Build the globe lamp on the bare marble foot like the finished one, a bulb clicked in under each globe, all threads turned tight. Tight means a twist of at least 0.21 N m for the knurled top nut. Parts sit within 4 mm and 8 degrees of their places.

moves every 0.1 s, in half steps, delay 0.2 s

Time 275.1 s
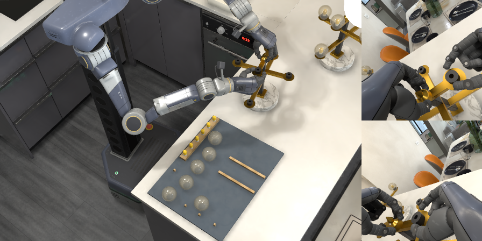C553 R550839557553525581583500445018t515524624i515569625m506544575r490541566l478540559e428851512 L557837575500600500413500550017t517469624i523438625m505436625r490460564l479461558e517807662

L496498501500556500500t499471488i498516494m500515494r500500497
L496498501500556500500t499468485i498517493m500516492r500500497l500500498e497512502
L496498501500556500500t498468485r500500497l500499498
L496498501499554498500l500499498
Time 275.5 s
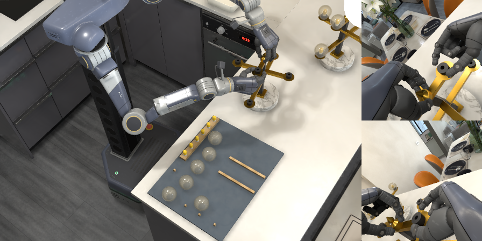C553 R550839557553525581583500445018t515524625i515569625m506544575r490541566l478540559e428851512 L557837575500600500441500580016t519469624i524438625m505437625r490460561l479461555e516811665

Rt500501500 L497498500499534498500r500499498
L496498498500514500500t497469486l500499499
hold
Lt496469486r499499499l500499499
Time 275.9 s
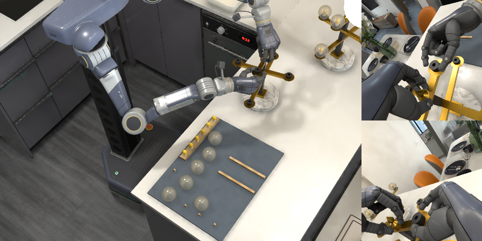C553 R550839557553525581583500445018t515523625i515569625m506544575r490541566l478540559e428851512 L557837575500600499467501594015t519468624i525438625m505437625r490459558l479460552e516813665

Rt500502499 L497498500500504500500
L497498500500522500500
L497498500500542500500t495469486r500499499
L497498500500552500500e508490468
